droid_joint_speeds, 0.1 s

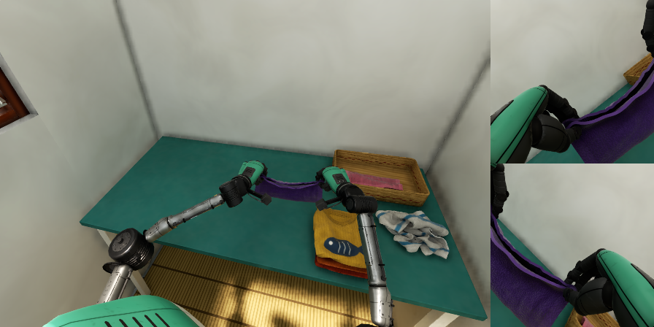R joints 104 37 -52 62 81 -46 -13, 810 -209 1032, 52 27 -81, 71 39 58, 0, tips 17 43 123, 22 58 126, 3 55 124, -12 51 122, -28 54 109. L joints 114 19 -72 76 32 -60 55, 777 1 1034, 59 -8 -80, -80 11 -59, 1, tips 16 -41 123, 22 -58 126, 4 -56 125, -12 -51 122, -28 -52 109. Torso joints 98. Base. Camera 115 -173 1651, 73 26 -62, 31 -95 -4

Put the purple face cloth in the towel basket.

[0.00, 0.00, 0.00, 0.00, 0.00, 0.00, 0.00, 1.00, 0.000, 0.000, 0.000, 0.000, 0.000, 0.000, 0.000, 0.000, 0.000, 0.000, 0.000, 0.000, 0.000, 0.000, 0.000, 0.00, 0.00, 0.00, 0.00, 0.00, 0.00, 0.00, 1.00, 0.000, 0.000, 0.000, 0.000, 0.000, 0.000, 0.000, 0.000, 0.000, 0.000, 0.000, 0.000, 0.000, 0.000, 0.000, 0.000, 0.091, -0.041, -0.03]
